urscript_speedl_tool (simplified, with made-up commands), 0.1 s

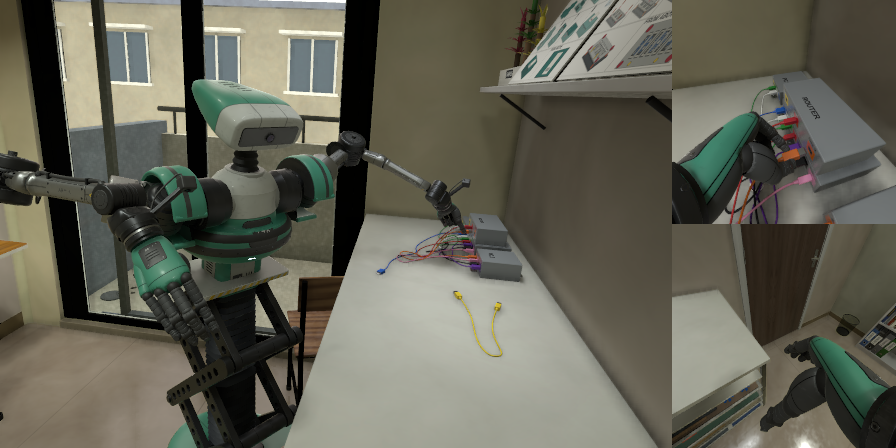R -197 352 649, 42 88 21, 44 1 -90, 96, tips 15 -12 123, 21 106 124, 4 106 125, -13 107 122, -28 104 102. L 488 468 1558, 56 82 -8, -12 -1 -99, 4, tips 16 -32 125, 16 -59 126, 7 -44 69, -10 -41 61, -21 -40 56. Base. Camera 568, 2 29 96, 100 -5 0

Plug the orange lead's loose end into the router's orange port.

right: speedl(in_tool([0.000, 0.000, 0.000, 0.00, 0.00, 0.00]), a=5)
right: rq_move(0)
right: set_thumb([0.000, 0.000, 0.000])
right: set_index([0.000, 0.000, 0.000])
right: set_middle([0.000, 0.000, 0.000])
right: set_ring([0.000, 0.000, 0.000])
right: set_little([0.000, 0.000, 0.000])
left: speedl(in_tool([0.000, 0.000, 0.000, 0.00, 0.00, 0.00]), a=5)
left: rq_move(255)
left: set_thumb([0.000, 0.000, 0.000])
left: set_index([0.000, 0.000, 0.000])
left: set_middle([0.000, 0.000, 0.000])
left: set_ring([0.000, 0.000, 0.000])
left: set_little([0.000, 0.000, 0.000])
set_base([0.000, 0.000, 0.00])
